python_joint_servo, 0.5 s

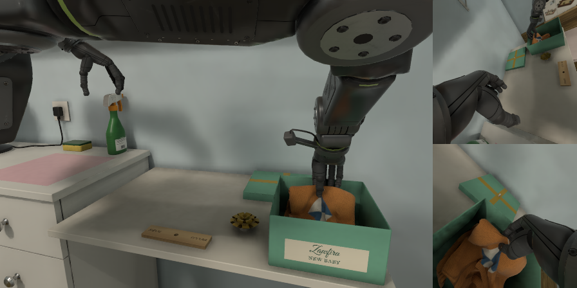R joints 88 72 -114 87 88 -31 4, 531 -425 84, -7 -1 -100, 97 22 -7, 1, tips 12 36 102, 18 49 105, 4 50 105, -11 46 102, -23 47 92. L joints 110 51 -92 140 77 -67 57, 382 72 312, 0 0 -100, -80 61 0, 59, tips 12 -3 105, 18 -75 106, 3 -75 105, -11 -76 103, -23 -77 91. Torso joints 732. Base. Camera -58 -512 326, 84 50 -22, 50 -86 -2
right.servo_j([1.535, 1.260, -1.992, 1.520, 1.542, -0.538, 0.068])
right.gripper.move(0.001)
right.move_thumb(0.012, 0.036, 0.102)
right.move_index(0.018, 0.049, 0.105)
right.move_middle(0.004, 0.050, 0.105)
right.move_ring(-0.011, 0.046, 0.102)
right.move_little(-0.023, 0.047, 0.092)
left.servo_j([1.916, 0.899, -1.608, 2.440, 1.352, -1.168, 0.998])
left.gripper.move(0.059)
left.move_thumb(0.012, -0.003, 0.105)
left.move_index(0.018, -0.075, 0.106)
left.move_middle(0.003, -0.075, 0.105)
left.move_ring(-0.011, -0.076, 0.103)
left.move_little(-0.023, -0.077, 0.091)
torso.move(0.732)
base.move(0.000, 0.000, 0.000)

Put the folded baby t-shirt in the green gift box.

right.servo_j([1.516, 1.256, -1.994, 1.514, 1.533, -0.505, 0.073])
right.gripper.move(0.000)
right.move_thumb(0.015, 0.046, 0.098)
right.move_index(0.017, 0.041, 0.102)
right.move_middle(0.004, 0.046, 0.103)
right.move_little(-0.023, 0.048, 0.092)
left.move_ring(-0.011, -0.075, 0.103)
left.move_little(-0.023, -0.078, 0.091)
